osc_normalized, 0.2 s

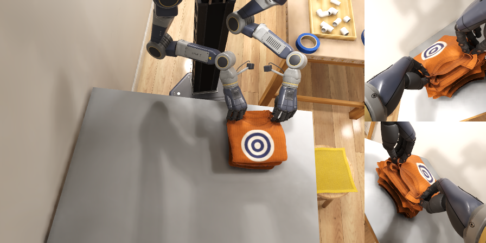R 390 28 866, 29 -3 -96, 92 29 27, 0, tips 19 39 124, 22 54 126, 7 52 125, -13 48 122, -28 50 110. L 413 181 867, 26 -18 -95, -93 22 -30, 0, tips 16 -45 124, 21 -59 126, 2 -53 125, -13 -50 122, -28 -52 110. Base. Camera 818 -230 1890, -39 3 -92, 11 99 -1

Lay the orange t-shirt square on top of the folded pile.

[-0.016, -0.007, 0.004, 0.000, 0.000, 0.000, 0.58, -0.026, -0.288, 0.100, 0.006, 0.212, 0.050, 0.002, 0.123, 0.020, 0.005, 0.119, -0.001, 0.010, 0.120, -0.005, -0.014, 0.001, 0.005, 0.000, 0.000, 0.000, 0.57, -0.024, 0.307, 0.100, 0.007, -0.182, 0.044, -0.004, -0.153, 0.026, 0.000, -0.085, -0.005, 0.003, -0.089, -0.005, 0.000, 0.000, 0.000]
